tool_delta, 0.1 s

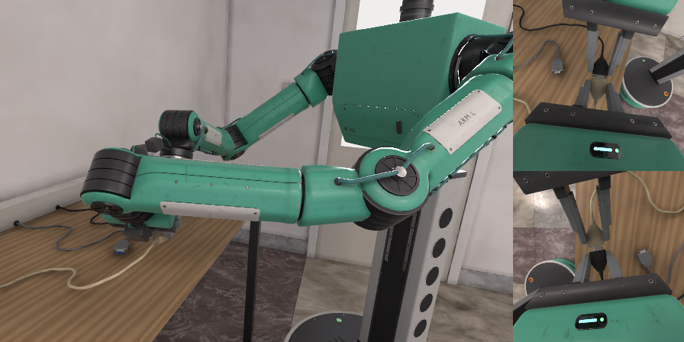R -168 276 597, -2 91 -40, -100 0 7, 30. L -172 275 550, 6 69 72, 100 0 -8, 30. Camera 1169, 2 25 97, 100 -6 0

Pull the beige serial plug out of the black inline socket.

R497500499500499500489 L489500489501499500489
